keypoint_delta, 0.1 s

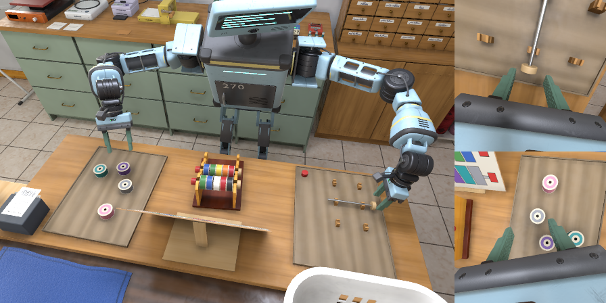R -386 768 739, 8 86 -50, -98 -1 -17, 62. L 541 896 601, -16 99 2, 17 1 99, 50. Base. Camera 955, 0 73 68, 100 0 0

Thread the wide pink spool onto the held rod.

R500500500 L496517498500500500500500500 B500500500
